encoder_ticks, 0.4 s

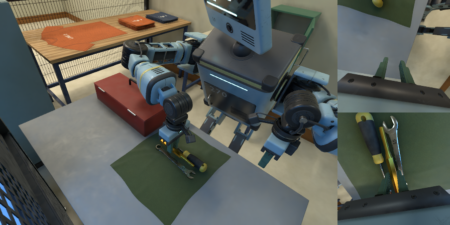R joints 132 17 -99 98 -80 82 -7, 479 -24 40, 0 0 -100, 100 -5 0, 18. L joints 130 62 -77 130 108 -103 -21, 375 259 136, -1 0 -100, -100 5 1, 32. Torso joints 355. Base. Camera 854 234 610, -60 -46 -66, -66 75 7
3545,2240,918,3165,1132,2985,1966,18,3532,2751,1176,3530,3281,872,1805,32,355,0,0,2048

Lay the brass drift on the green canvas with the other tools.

3527,2238,907,3164,1113,2970,1968,0,3532,2751,1176,3530,3281,872,1805,32,355,0,0,2048
